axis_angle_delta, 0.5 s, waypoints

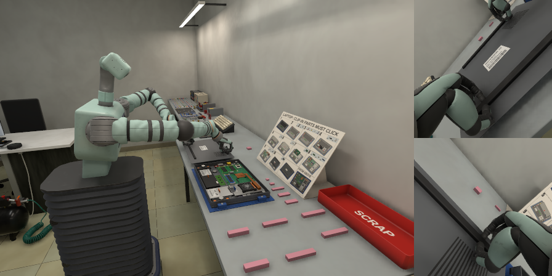R 674 40 26, 6 0 -100, 100 0 6, 2, tips 15 29 90, 15 49 92, 5 37 55. L 483 242 26, 6 0 -100, -100 1 -6, 2, tips 15 -28 90, 15 -48 92, 5 -37 54. Base. Camera 278 -1110 534, 22 92 -32, 97 -25 -3

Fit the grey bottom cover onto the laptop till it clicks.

right position: 0.1 -11.3 3.7; rotation: -0.50 0.86 0.13 0.5; gripper: 0.0; thumb: 0.2 1.6 -1.0; index: 0.4 -1.7 -1.1; middle: 0.0 0.0 -0.2
left position: 0.1 -11.2 3.8; rotation: 0.38 -0.92 -0.08 0.2; gripper: 0.0; thumb: 0.2 -1.8 -1.1; index: 0.4 1.8 -1.3; middle: 0.0 -0.1 -0.1
base: 0.0 0.0 0.0
